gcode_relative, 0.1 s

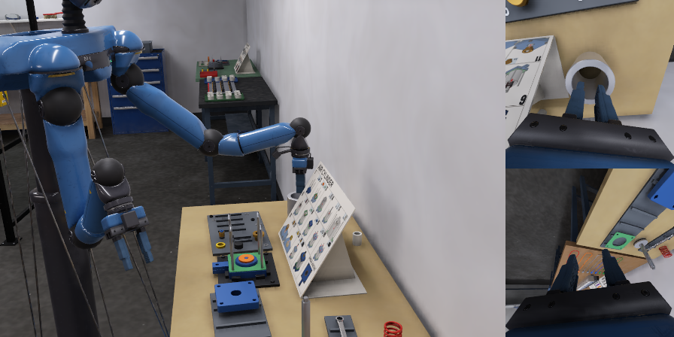R 382 -471 232, 40 -33 -86, 64 77 0, 43. L 670 295 140, 0 0 -100, -3 100 0, 22. Base. Camera 903 -1527 843, -21 92 -32, 98 21 -3

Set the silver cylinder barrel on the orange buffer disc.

T2 G91 G1 X-0.1 Y0.0 Z-9.2
